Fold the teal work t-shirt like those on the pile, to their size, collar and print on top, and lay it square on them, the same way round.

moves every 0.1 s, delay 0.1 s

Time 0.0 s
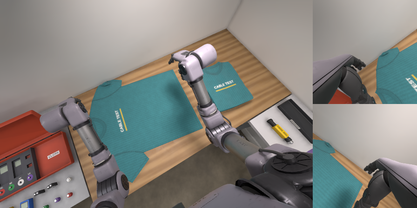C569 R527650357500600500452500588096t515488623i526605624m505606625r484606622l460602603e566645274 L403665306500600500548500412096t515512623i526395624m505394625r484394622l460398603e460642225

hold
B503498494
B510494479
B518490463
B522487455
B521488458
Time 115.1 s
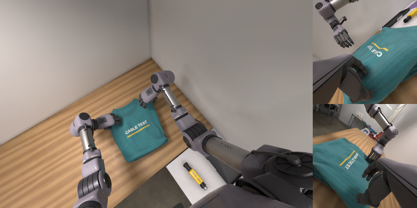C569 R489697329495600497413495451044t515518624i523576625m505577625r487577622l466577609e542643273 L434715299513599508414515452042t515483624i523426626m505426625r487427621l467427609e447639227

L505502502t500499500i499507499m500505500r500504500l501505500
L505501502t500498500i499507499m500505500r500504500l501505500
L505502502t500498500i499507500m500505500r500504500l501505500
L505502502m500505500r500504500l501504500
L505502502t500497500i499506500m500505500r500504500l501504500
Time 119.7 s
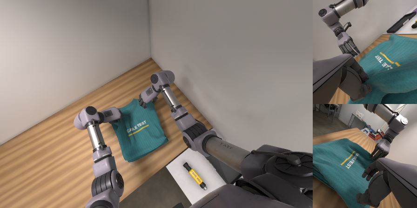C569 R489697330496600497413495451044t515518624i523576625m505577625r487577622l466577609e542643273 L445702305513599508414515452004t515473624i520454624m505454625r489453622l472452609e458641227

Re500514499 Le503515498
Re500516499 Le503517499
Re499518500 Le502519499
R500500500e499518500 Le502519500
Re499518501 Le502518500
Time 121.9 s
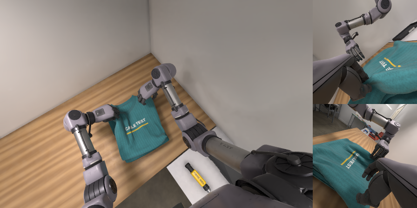C568 R486682327495600497413495452044t515518624i523576625m505577625r487577622l466577609e538642270 L442685304534592519419539456004t515472623i520453624m505454625r489453622l472452609e447642220

L499499500507499488500
L498499500506499488500
L498499500506500489500
L499499500506500490500
L500499499505500491500
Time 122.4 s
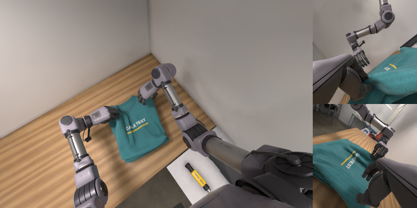C568 R486682327495600498413495452044t515518624i523576625m505577625r487577622l466577609e538642270 L442684304553580529430561461004t515471623i520453625m505453626r489453622l472452609e439641218

L500500499504500492500
L499500500503500493500
L499500500502500496500
L500500500
hold
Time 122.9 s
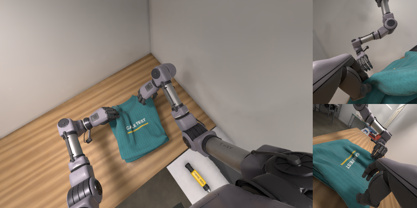C568 R486682327495600498413495452044t515518624i523576625m505577625r487577622l466577609e538642270 L442684304563570535439572466004t515471623i520452625m505453626r489453622l472452609e435639219

hold
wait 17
L501500501501500499500
L503500502501500498500
L504499502501500498500
L504499502501500498500
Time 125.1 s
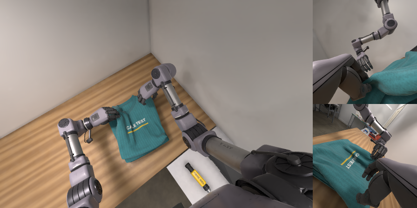C568 R486682327495600497413495452044t515518624i523576625m505577625r487577622l466577609e538642270 L443684304564569535440573467004t515471623i520452625m505452626r489453622l472452609e435639220

L505500502502500497500
L506500503502500497500
L505501503502500497500
L504503502e499500504
L502506501e499500505
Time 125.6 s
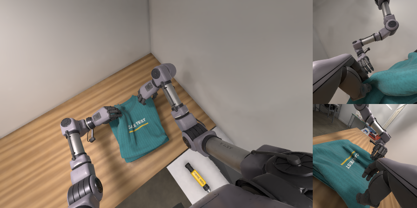C568 R486682327496600498413495452044t515518624i523576625m505577625r487577622l466577609e538642270 L446684306567565537444576469004t515471623i520452625m505452626r489452622l472452609e436638221

L500508500e497498506
L498509499e495495507
L497509499e495494507
L496508497e495495506
L494505497e495497503
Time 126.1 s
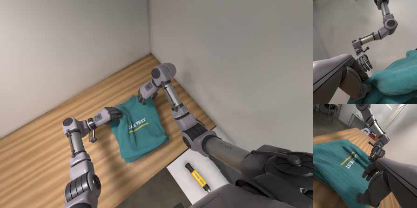C568 R486682327495600498413495452044t515518624i523576625m505577625r487577622l466577609e538642270 L445687306567564537444577469004t515471623i520452625m505452626r489452622l472452609e434636224

L493505496499500501500e494497502
L492505495499501502500e494497502
L492505495e494496502
L492505496499500501500e494496502
L493505496499500501500e495495502
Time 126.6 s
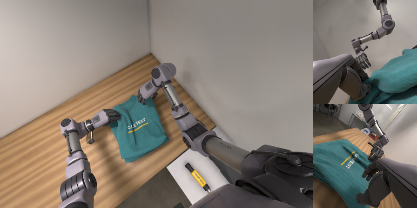C568 R486681327495600497413495452044t515518624i523576625m505577625r487577622l466577609e538642270 L442690304566565536442576469004t515471623i520452625m505452626r489452622l472452609e431634226

L493505496499500502500e495496501
L493504496498500503500
L493502496498500504500
R500500500 L493502496498500504500
L494503496498500504500
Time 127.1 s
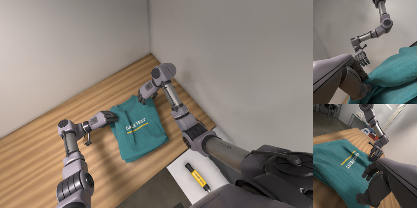C568 R486681327495600497413495452044t515518624i523576625m505577625r487577622l466577609e538642270 L438692301563569535439572467004t515471623i520452625m505452626r489452622l472452609e429633225

L494502497498500503500
L494502497498500503500
L494502497499500503500
L495502497499500503500
L496501497498500503500
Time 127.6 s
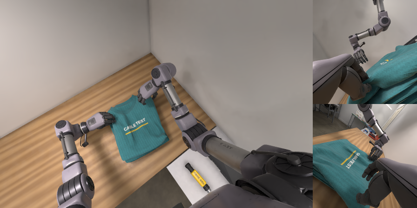C568 R486681328495600497413495452044t515518624i523576625m505577625r487577622l466577609e538642270 L434694300559574532435567464004t515471623i520452625m505452626r489452622l472452609e429635222

L496501498
L496501498499500502500
L496501498499500502500
hold
hold
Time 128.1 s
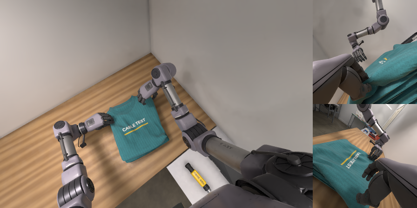C568 R486681327495600498413495452044t515518624i523576625m505577625r487577622l466577609e538642270 L432694298556577530432563463004t515471623i520452625m505452626r489452622l472452609e429636221

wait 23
Lt504465485
L499499500t503469487i499517491m500508494r500498500l499497500
L499499500500500501500t501484495i500500498m500494498r499492500l498490501
L499499500t500502501i502482501m500483500r498482500l496483501
L500499499t500508501i502479500m500481500r498480500l496482500
L500498500t500512501i502481499m500482499
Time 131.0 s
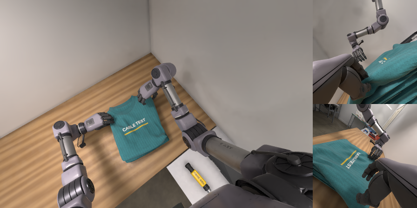C568 R486681327495600497413495452044t515518624i523576625m505577625r487577622l466577609e538642270 L432694298555578530432563463008t515468623i521445625m505444625r488444622l470442610e429636220

L500498500499500501500t500508501m500491500r499492500
L500498500t500502500i500497500m500497500l499496500
hold
L500499499t500499500i500502501
L500498500
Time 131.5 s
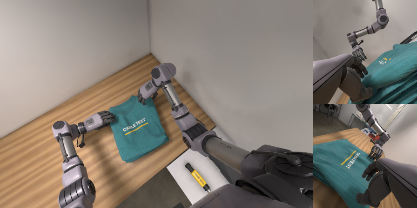C568 R486681327495600497413495452044t515518624i523576625m505577625r487577622l466577609e538642270 L432693298554579530431562462035t515478624i523427625m505428625r487428622l467429610e430637219

L500498500
L499498500500500501500
L497496498
L495493497499500501500
L494491496499500502500
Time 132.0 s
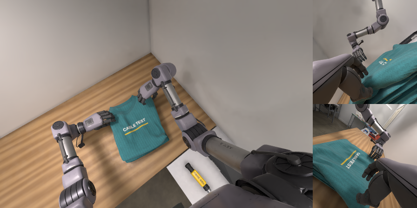C568 R486681328495600497413495452044t515518624i523576625m505577625r487577622l466577609e538642270 L431692298553579530430561462034t515478624i523429626m505429625r487428622l467428610e430638218

L492489495499500502500
L491488494499500502500
L490487494499500502500
L490488492498500503500
L489489490498500503500
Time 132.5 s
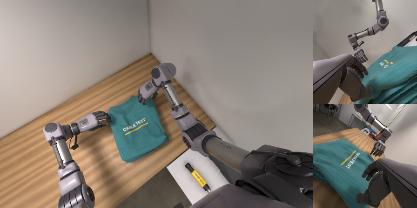C568 R486681327495600497413495452044t515518624i523576625m505577625r487577622l466577609e538642270 L426686295550582528428557461034t515478624i523429626m505429625r487428622l467428610e429639213

L489489490498500504500
L490490491498500504500
L490491492498500503500
L491492492498500503500
L492493493498500503500
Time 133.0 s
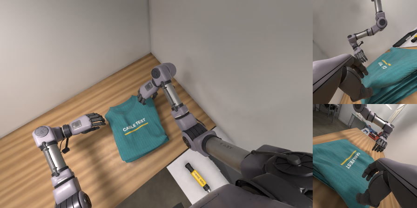C568 R486681327495600497413495452044t515518624i523576625m505577625r487577622l466577609e538642270 L421681290544586525424551459034t515478624i523429626m505429625r487428622l467428610e427640207

L494495495
L497497497
hold
hold
hold
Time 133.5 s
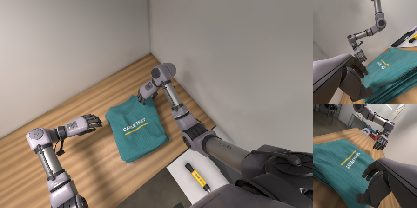C568 R486681327495600497413495452044t515518624i523576625m505577625r487577622l466577609e538642270 L418678287542588523423548458034t515478624i523429626m505429625r487428622l467428610e425640205

R499503500
R498506500499500501500
R497508500499500502500
R497509500499500502500
R496511499499500503500
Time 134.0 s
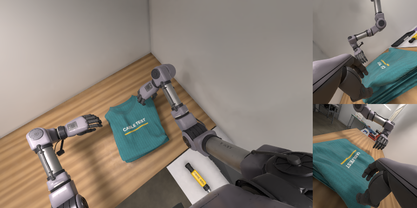C568 R485684327494600496413493452044t515518624i523576625m505577625r487577622l466577609e538642271 L418678287542588523423548458034t515478624i523429626m505429625r487428622l467428610e425640205

R496512499499500503500
R496512500499500503500
R496512500498500503500
R496512500
R496512499499500502500
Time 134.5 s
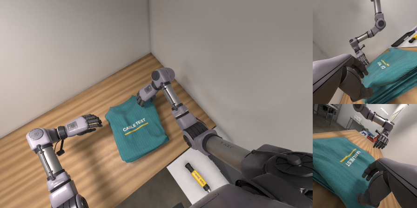C568 R483691327489599493413487452044t515518624i523576625m505577625r487577622l466577609e539642271 L418678287542588523423548458034t515478624i523429626m505429625r487428622l467428610e425640205

R497511499
R499511499
R499509500
R499508499
hold
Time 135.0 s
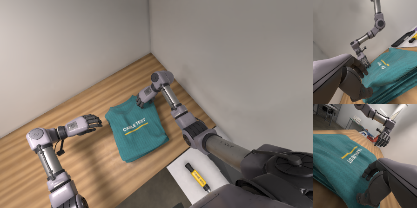C568 R481696327487599493413485452044t515518624i523576625m505576625r487577622l466577609e538642272 L418678287542588523423548458034t515478624i523429626m505429625r487428622l467428610e425640205

hold
R500501500t499499500
Rt499499501
hold
Rt500499501
Rt500499500
R500502499
Rt500499500i500500501
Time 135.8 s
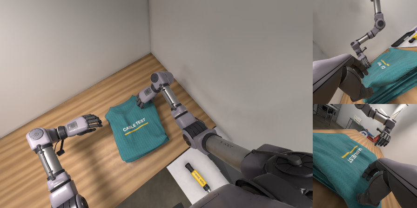C568 R481697327487599493413485452044t515517625i523576625m505576625r487577622l466577609e538641272 L418678287542588523423548458034t515478624i523429626m505429625r487428622l467428610e425640205

Rm500501501
R500501500
R500502500
Rm500501500
hold
R500502499t501500500
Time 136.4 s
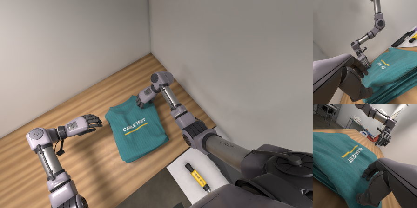C568 R481697327487599493413485452045t515517625i523576626m505577625r487577622l466577609e538641272 L418678287542588523423548458034t515478624i523429626m505429625r487428622l467428610e425640205

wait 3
R500502499i500501499
hold
hold
R500502499
hold
hold
Rt500500499m500499500l500498500
R499502499t500504500i500497501m500496500r500496500l501495500
R497502498t500505500i500496501m500495500r500495500l501494500
R497501497i500496500m500495500r500495500l501495500
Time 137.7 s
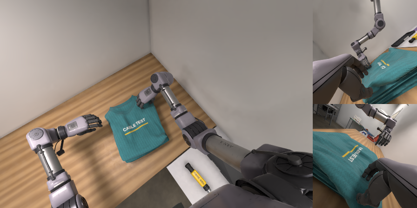C568 R481698327487599493413486452043t515518624i523576625m505576625r487576622l466575609e538641272 L418678287542588523423548458034t515478624i523429626m505429625r487428622l467428610e425640205

R496502497t500501500i499494500m500495500r500495500l501495500
R496502497i499494500m500494500r500495500l501495500
R496502497t500501500m500494500r500495500l501495500
R496502497t500502500i499494500m500494500r500495500l501496500
R496502497i499494500m500494500r500495500l501496500
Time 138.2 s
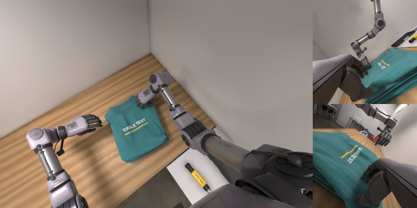C568 R480698326488599493413486452039t515514625i522568626m505568626r487568622l468567609e537641272 L418678287542588523423548458034t515478624i523429626m505429625r487428622l467428610e425640205

R496502497t500503500i499494500m500494500r500495500l501496500
R496502496i499493499m500494499r500495500l501496500
R495502496i499493499m500493499r500495500l501496500
R495502497i499493499m500494499r500495500l501496500
R495502497t501506500m500494500r500495500l501496500
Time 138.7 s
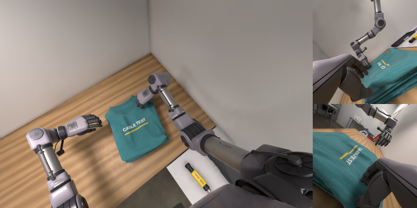C568 R479698325488599494413486452036t514509625i522560625m505560626r488560622l469560609e536641271 L418678287542588523423548458034t515478624i523429626m505429625r487428622l467428610e425640205

R495502496i500495500m500494500r500495500l501496500
R495502496i500495500m500494500r500495500l501496500
R495502496i500495500m500494499r500495500l501495500
Ri499494499m500493499r500495500l501495500
R498502498i500495499m500494499r500495500l501495500
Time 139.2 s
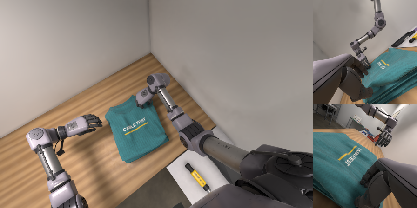C568 R477697324488599494413486452029t515508625i521552626m505553626r489552622l470554609e534641270 L418678287542588523423548458034t515478624i523429626m505429625r487428622l467428610e425640205

Rt501520498i500495498m500497498l501496500
Rt502536493i499488495m500494496
Rt504548485i498481490m500490494
Rt504541485i498481490m500489495r500499500
Rt504536486i498479489m500488495
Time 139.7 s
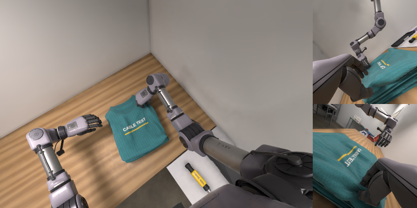C568 R476697324488599493413486452007t515526623i520548624m505548624r489548622l472548609e534641270 L418678287542588523423548458034t515478624i523429626m505429625r487428622l467428610e425640205

Rt505537485
Rt505538484
Rm500488493
Rt505539484
Rt505539483
R500501498
R499499498499500501500
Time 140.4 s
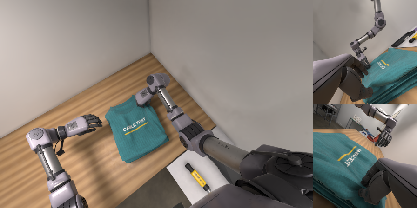C568 R476697324487599493413486452006t515528624i520548625m505548626r489548622l472548609e534641270 L418678287542588523423548458034t515478624i523429626m505429625r487428622l467428610e425640205

R497498498498500502500
R497496498498500503500
R497494498499500503500
R497493498499500503500
R496492498498500503500
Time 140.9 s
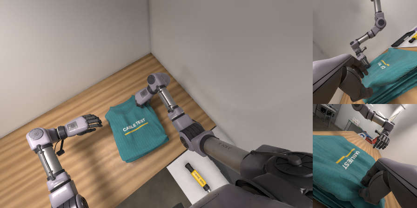C568 R475695323483598491414481452005t514528624i520548625m505548626r489548622l472548609e535641270 L418678287542588523423548458034t515478624i523429626m505429625r487428622l467428610e425640205

R496492498498500503500
R495491498498500503500
R495491497498500503500
R495491497498500504500
R496491497498500504500
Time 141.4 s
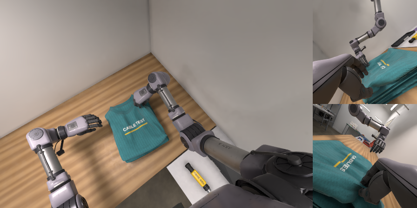C568 R472690322478597488415475453005t514528624i521548625m505549626r489548622l472548609e535642270 L418678287542588523423548458034t515478624i523429626m505429625r487428622l467428610e425640205

R496491498497500505500
R496492499495500508500
R496494499493500512500
R498495498492500514500
R498496498492500515500
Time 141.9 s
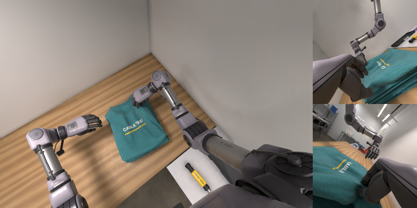C568 R470686320464591479420458456005t514529623i521549625m505549627r489548622l472548609e539642272 L418678287542588523423548458034t515478624i523429626m505429625r487428622l467428610e425640205

R498497499492500515500
R497496500493501514500
R498497499493501513500i498477488
R498498498493500512500
R498498499494500511500
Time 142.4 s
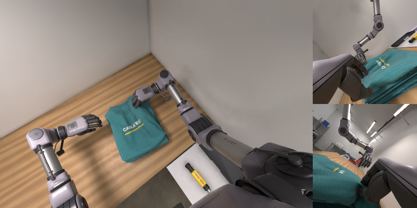C568 R468683319442575468434434464005t514530623i521549625m505550627r489548622l472548609e544641277 L418678287542588523423548458034t515478624i523429626m505429625r487428622l467428610e425640205

R498497500495500509500
R498498499495500508500
R499499499497500506500
hold
R500500500
